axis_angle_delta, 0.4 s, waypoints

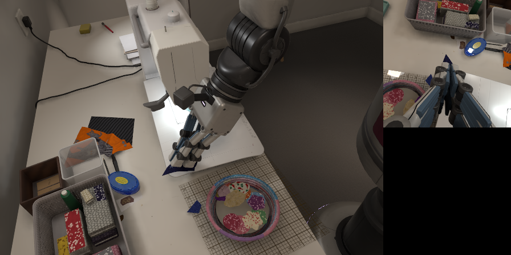R 518 -138 149, 54 4 -84, 7 -100 0, 2. Camera 563 207 582, -13 -69 -71, -96 27 -8

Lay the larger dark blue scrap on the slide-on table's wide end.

position: -5.5 -7.9 -1.0; rotation: -0.01 -0.30 -0.95 5.5; gripper: 0.5
